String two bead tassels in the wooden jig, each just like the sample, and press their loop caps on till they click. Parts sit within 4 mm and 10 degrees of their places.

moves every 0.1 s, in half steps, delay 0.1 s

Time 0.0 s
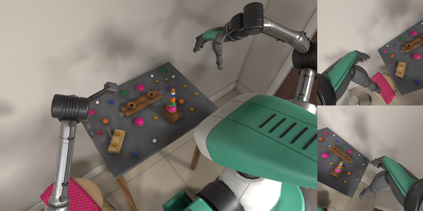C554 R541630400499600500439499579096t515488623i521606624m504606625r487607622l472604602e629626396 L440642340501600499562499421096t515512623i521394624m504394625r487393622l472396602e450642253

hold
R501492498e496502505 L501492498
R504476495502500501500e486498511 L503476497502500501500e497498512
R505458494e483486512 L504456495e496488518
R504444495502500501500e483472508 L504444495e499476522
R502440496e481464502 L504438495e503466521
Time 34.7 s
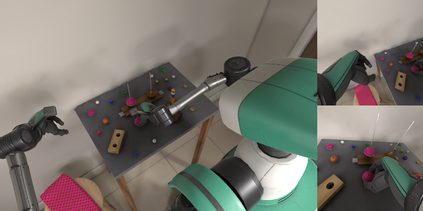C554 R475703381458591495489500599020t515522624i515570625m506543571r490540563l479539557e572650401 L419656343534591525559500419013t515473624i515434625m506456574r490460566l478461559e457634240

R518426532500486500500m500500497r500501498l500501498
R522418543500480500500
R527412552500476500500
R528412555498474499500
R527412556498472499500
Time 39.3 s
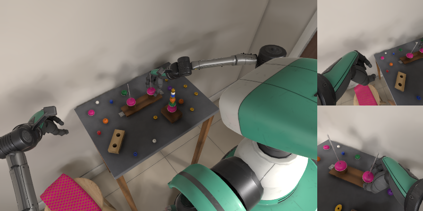C554 R488693416466591475441500581031t514515625i515578626m506543570r490542561l479539556e605646412 L420656343534591525559500419013t515473624i515434625m506456574r490460566l478461559e457634240

R502496501r500500502l500500502
R505488502r500500502
R507482503r500500502
R507482503l500501501
R505488502r500499501
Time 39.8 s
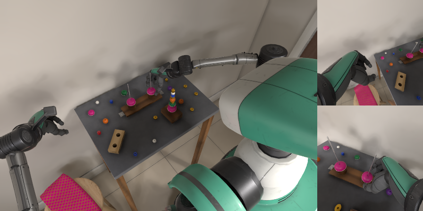C554 R489691417466591475441500581032t514514625i515579626m506543574r490542564l479538559e606645413 L420656343534591525559500419013t515473624i515434625m506456574r490460566l478461559e457634240

Rr500499501
R500498500
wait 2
Ri500502500
Rt501494501i500508501
Rt501485500i500517500
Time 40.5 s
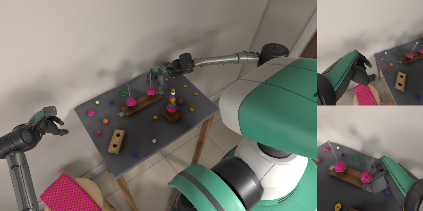C554 R489690417466591475441500581033t514514625i515580626m506543574r490541566l478539560e607644413 L420656343534591525559500419013t515473624i515434625m506456574r490460566l478461559e457634240

Rt500478499i500520499
Rt500480497i500518497
Rt500488498
hold
hold
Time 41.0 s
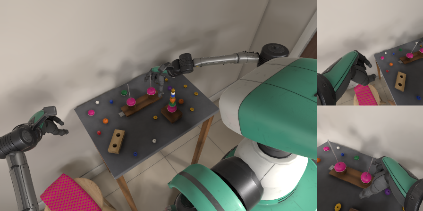C554 R489690417466591475441500581071t515488623i515605624m506543574r490541566l478539560e607644413 L420656343534591525559500419013t515473624i515434625m506456574r490460566l478461559e457634240

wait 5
R506490507498500499500t500509501i500489502
R511482514496502498500t500514501i500484501
R519482522497508497500t500514499i500484496
R525492527495514496500t500511494i500487489
R527498528494516495500t500512487i501488484
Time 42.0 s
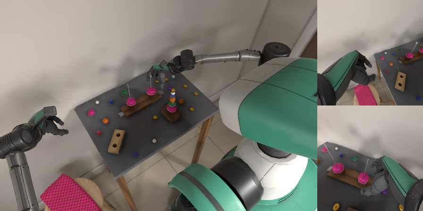C554 R491687420466591475443502582050t515501624i515589624m506543574r490541566l478539560e608643413 L420656343534591525559500419013t515473624i515434625m506456574r490460566l478461559e457634240

R526504530494518493500t501511485i502490488
R526506530494518493500t501510489i502491494
R525508527494516493500t501512494i501491498
R525508527494516493500i500495500
R525510527494518493500t500503499i500496500
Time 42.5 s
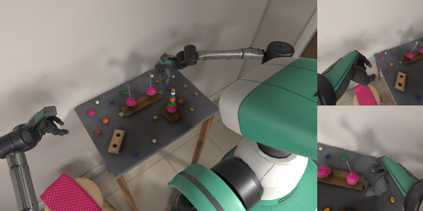C554 R498688428467591475456509590023t516519607i517571608m506543574r490541566l478539560e611642413 L420656343534591525559500419013t515473624i515434625m506456574r490460566l478461559e457634240

R525510527498518495500
R525510527500516496500t500499500i500498500
R525510527500516496500t501503500
R525510527500518496500
R523512526502518496500t500501499i500498499
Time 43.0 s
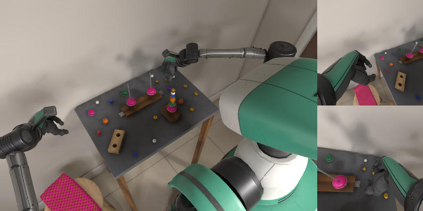C554 R504691435468592478471513595017t517524606i517567608m506543574r490541566l478539560e613642413 L420656343534591525559500419013t515473624i515434625m506456574r490460566l478461559e457634240

R523512526502516496500t500501499i501496499m500500497r500500498l501500498
R525512527502516496500t500499500i500499500m500501500r500500501l501500500
R525510527502516496500t500503500i500498500m500500499r500500499l500500499
R525512527499518497500t500501501i499502501m500500502r500500501l500500501
R523512526499518497500i500502500
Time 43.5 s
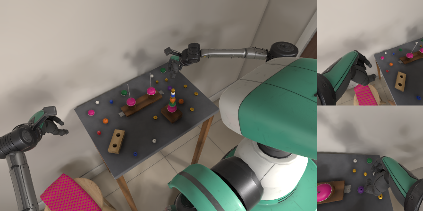C554 R511694443468593484488513598013t517527606i518565608m506543573r490541565l479539559e615643413 L420656343534591525559500419013t515473624i515434625m506456574r490460566l478461559e457634240

R523512526502518496500
R523514526502516496500
R520518524502516496500
R517522521499514497500
R508524512499510497500e493500501
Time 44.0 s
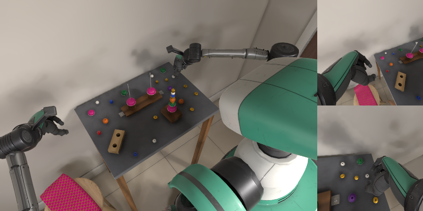C554 R516699450468594489503513599014t517527607i517567608m506543574r490541566l479539560e615644413 L420656343534591525559500419013t515473624i515434625m506456574r490460566l478461559e457634240

R502524505
R497514501
hold
hold
hold
R498508499
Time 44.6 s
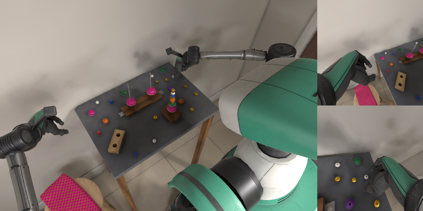C554 R517703451469594489506513599014t517527607i517567608m506543574r490541566l479539560e614644413 L420656343534591525559500419013t515473624i515434625m506456574r490460566l478461559e457634240

R495518498
R492524498
R492526498t500503500i500497500
R493522497t500505500i500495500
R495514498
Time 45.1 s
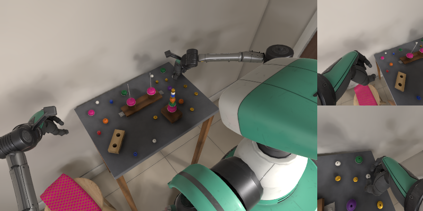C554 R515708451469594489506513599012t517528607i517566608m506543574r490541566l479539560e612646413 L420656343534591525559500419013t515473624i515434625m506456574r490460566l478461559e457634240

R498506499i500495500
Rt500502500i500495500
Ri501495500
R500498500t501502500i501495500
Rt500499499i500499499
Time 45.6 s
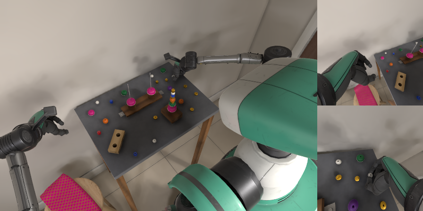C554 R514709451469594489506513599004t517532607i518559608m506543574r490541566l479539560e611647412 L420656343534591525559500419013t515473624i515434625m506456574r490460566l478461559e457634240

Rt500501498i500498498m500500498r500500498l500500498
R500498500m500500497r500500497
R500488500t500503499i500497499m500500497l501500497
R497476497m500500497r500500497
R490458489500494500500m500500497l501500498
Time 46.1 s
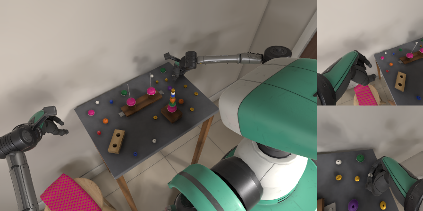C554 R514709451469594489506513599003t517533606i518558607m506543571r490540563l479539557e611647413 L420656343534591525559500419013t515473624i515434625m506456574r490460566l478461559e457634240

R481446478500486500500m500500497r500501498l500501498
R470434464500478500500r500501498
R460424453500472500500
R452420445500466500500
R450420442500466500500
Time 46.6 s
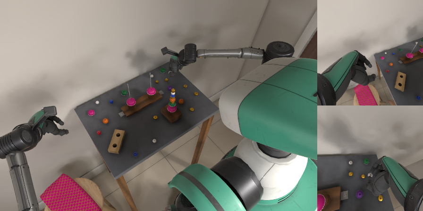C554 R508692442471594485490513599003t517533606i518558608m506543568r490541560l479540555e610640413 L420656343534591525559500419013t515473624i515434625m506456574r490460566l478461559e457634240

R450420442499464502500
R450422442497464501500
R451424443498464499500
R452426445500466500500
R457434450499470502500
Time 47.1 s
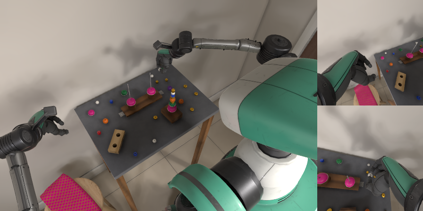C554 R497674428477594477462513592003t517533606i518558608m506543568r490541560l479540555e604635413 L420656343534591525559500419013t515473624i515434625m506456574r490460566l478461559e457634240

R461446456499474502500
R469464466500480500500
R479484475500484500500
R490500484
R495510491499496502500
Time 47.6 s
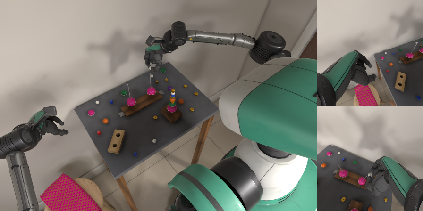C554 R488662417482594472443513581003t517533606i518558608m506543568r490541560l479540555e596630412 L419656343534591525559500419013t515473624i515434625m506456574r490460566l478461559e457634240

R499510497
hold
R500500500500500500500
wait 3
R500502500
R500506500
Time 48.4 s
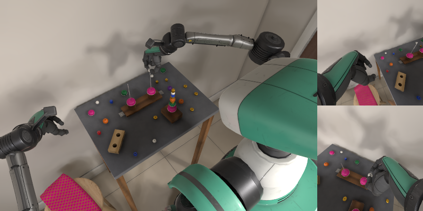C554 R487664416482594472442513580003t517533606i518558608m506543568r490541560l479540555e596631412 L420656343534591525559500419013t515473624i515434625m506456574r490460566l478461559e457634240

R502510501
R502510501
R500510500
R500510500
R500518500
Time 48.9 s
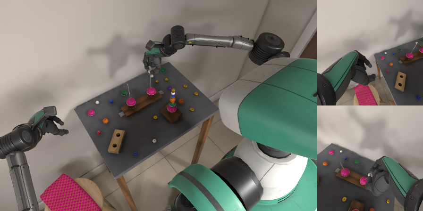C554 R487666416482594472442513580003t517533606i518558608m506543568r490541560l479540555e596632412 L420656343534591525559500419013t515473624i515434625m506456574r490460566l478461559e457634240

R503528499
R501546498
R500560500
R500568500
R503570499
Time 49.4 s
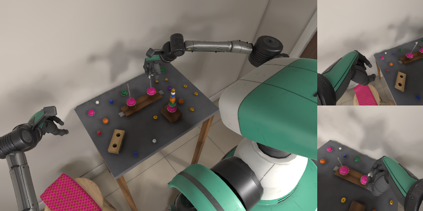C554 R487676416482594472442513580003t517533606i518558608m506543568r490541560l479540555e597636412 L420656343534591525559500419013t515473624i515434625m506456574r490460566l478461559e457634240

R501562498
R501550498
R500536500
R502526501
R500514500t500501500i500499499
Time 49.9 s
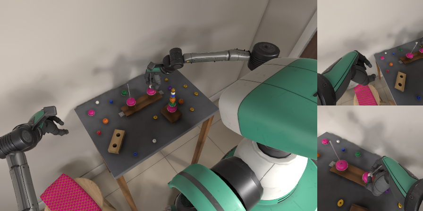C554 R487691416482594472441513580003t517533606i518558608m506543568r490541560l479540555e597643412 L420656343534591525559500419013t515473624i515434625m506456574r490460566l478461559e457634240

Rt500499500i500501500
Rt500498500i500501500
Rt500498500i500502500
Rt500497500i500503500
Rt500494501i499507500m500500501r500500501l500500501
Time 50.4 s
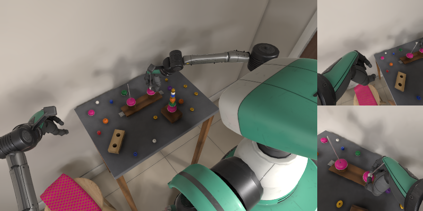C554 R487692416482594472442513580006t517531606i518560608m506543568r490541560l479540555e597643412 L420656343534591525559500419013t515473624i515434625m506456574r490460566l478461559e457634240

Rt500496500m500500504r500499503l500499502
Rm500500505r500498503l500498503
R504496502t500498500i500503500m500500504r500499503
R506488507500502500500t499493501i499507500l500500502
R509482515500506500500m500500502r500500502l501500502
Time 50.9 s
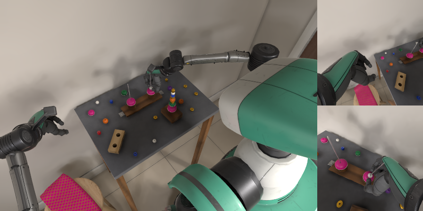C554 R488692416482594472442513580015t517526607i517568608m506543573r490540564l478538558e598643412 L419656343534591525559500419013t515473624i515434625m506456574r490460566l478461559e457634240

R515484525500510500500t499496499i499504499
R521490536500518500500t500499499r500500502
R527498547500524500500
R530506555501530498500
R529512562501534498500
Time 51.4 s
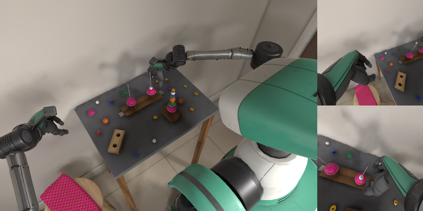C554 R491689424479594474452513587023t517520606i516573607m506543574r490540566l479539559e600642412 L420656343534591525559500419013t515473624i515434625m506456574r490460566l478461559e457634240

R526514563500536500500
R527516565500536500500
R526516564500536500500
R524516564503536499500
R524516564503536499500
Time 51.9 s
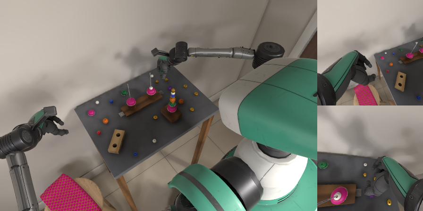C554 R498693442471594482484514598023t517520606i516573607m506543574r490540566l479539559e601643412 L420656343534591525559500419013t515473624i515434625m506456574r490460566l478461559e457634240

R522516563502536501500
R521516560500536500500
R519516555501532498500
R516518547501526498500
R509522537502520501500
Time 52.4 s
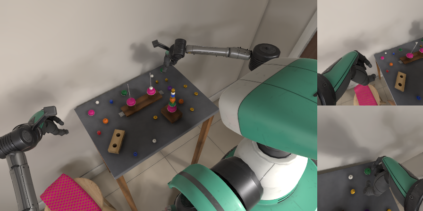C554 R503697457468594491512514598023t517520606i516573607m506543574r490540566l479539559e598644412 L420656343534591525559500419013t515473624i515434625m506456574r490460566l478461559e457634240

R504524526502516501500
R499522513
R498516505500504500500
hold
hold
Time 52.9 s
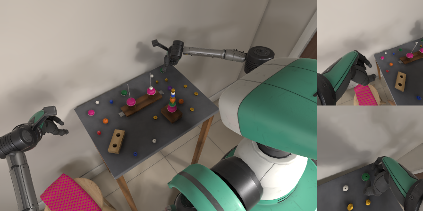C554 R503703463467594495524513596023t517520606i516573607m506543574r490540566l479539559e594646410 L419656343534591525559500419013t515473624i515434625m506456574r490460566l478461559e457634240

hold
R497508501
R494518499
R492526498
R490526498t500503500i500498500
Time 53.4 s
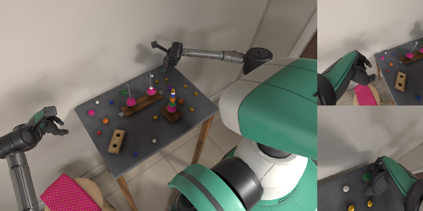C554 R502705463467594495524513596023t517520606i516573607m506543574r490540566l479539559e593647410 L420656343534591525559500419013t515473624i515434625m506456574r490460566l478461559e457634240

R492522498t500505500i500495500
R496514500
R498506499t500503500i500495500
Ri500496500
Rt500502500i500496500
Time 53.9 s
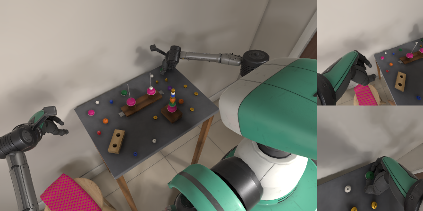C554 R501709463467594495524513596015t517525606i517568607m506543574r490540566l479539559e590649409 L420656343534591525559500419013t515473624i515434625m506456574r490460566l478461559e457634240

Rt501502500i501496501
Rt501503500i501496501
Rt500500499i500499500m500500499r500501499
Rt500502499i500499499m500500497r500500498l500501498
R498492499r500500497l500500497
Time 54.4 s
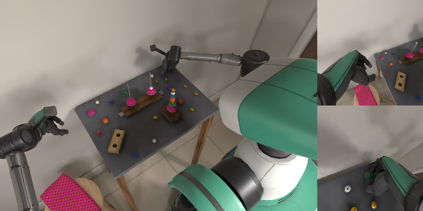C554 R501709463467594495524513596013t517526606i518564608m506543574r490540566l479539559e590649409 L420656343534591525559500419013t515473624i515434625m506456574r490460566l478461559e457634240

R498480495500498500500t500504499i500497499m500500497r500500497
R495460487500492500500t500502499m500500497r500500497l500500497
R492446474500486500500m500500497
R486436458500476500500r499501498l500501499
R480432443500468500500
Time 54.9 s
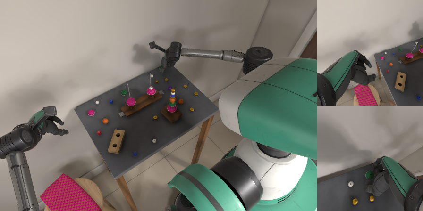C554 R500701459467594493517513598012t517527606i517565608m506543569r491540561l479539555e592646410 L420656343534591525559500419013t515473624i515434625m506456574r490460566l478461559e457634240

R479430435500464500500
R478430433498464499500
R478432433498464499500
R476432432497462501500e509468504
R476434432497462501500i501495498m500501499l501501499
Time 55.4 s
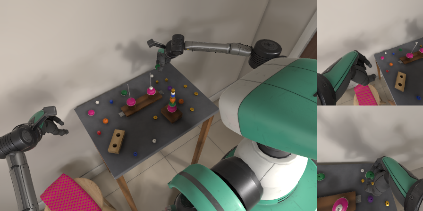C554 R494682440472594483482513598012t517527606i517565608m506543568r490541560l478540555e598638412 L420656343534591525559500419013t515473624i515434625m506456574r490460566l478461559e457635240

R476432432500462500500r500501499
R478434433500462500500i501496498
R479438435498464499500t499501499
R480448443498468499500
R483458450500474500500i500496499
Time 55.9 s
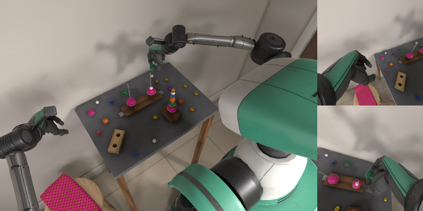C554 R489666423479595475452513587013t517527607i518565608m506544567r490541560l479541554e597632412 L420656343534591525559500419013t515473624i515434625m506456574r490460566l478461559e457635240

R487474461499480502500r500500501l500499501
R491488472499484502500
R495502482498490499500
R498510490498494499500
R499510497
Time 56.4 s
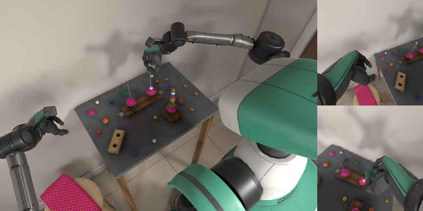C554 R487663416483594472442513580013t517527607i517565608m506544567r490541561l478540555e595631412 L420656343534591525559500419013t515473624i515434625m506456574r490460566l478461559e457635240

hold
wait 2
R502502501
R501506503
R502508501
R500508500
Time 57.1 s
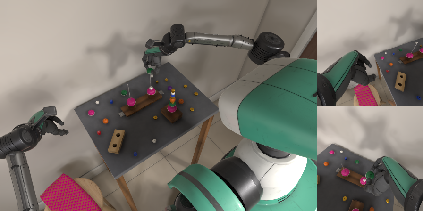C554 R487665416483594472441513580013t517527607i517565608m506544567r490541561l478540555e596632412 L420656343534591525559500419013t515473624i515434625m506456574r490460566l478461559e457635240

R500508500
R500510500
R501518498
R501526498
R503540499
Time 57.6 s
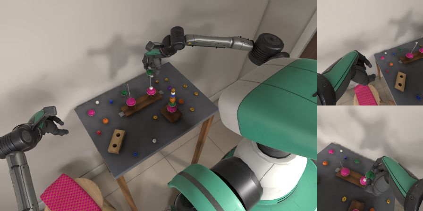C554 R487668416483594472441513580013t517527607i517565608m506544567r490541561l478540555e596633412 L420656343534591525559500419013t515473624i515434625m506456574r490460566l478461559e457635240

R502552501
R500560500
R500560500
R501552498
R501544498
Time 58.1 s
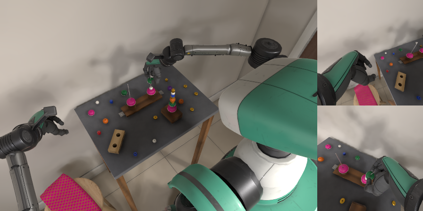C554 R487682416483594471441513580013t517527607i517565608m506544567r490541561l478540555e597640412 L420656343534591525559500419013t515473624i515434625m506456574r490460566l478461559e457635240

R501530498
R502522501t500501500i501497499
R502510501i500499500
R500506500t500499500i500501500
Rt500498500i500502500
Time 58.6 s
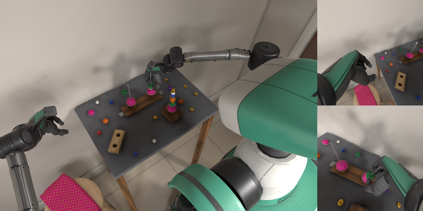C554 R487689416483594471441513580013t517527607i518565608m506544567r490541561l478540555e597642412 L420656343534591525559500419013t515473624i515434625m506456574r490460566l478461559e457635240

Rt500497500i500502500
Rt500497500i500503500
Rt499495500i499506500m500500502r500500502l500500501
Ri499506499m500499504l500500502
Rm500499505r500500502
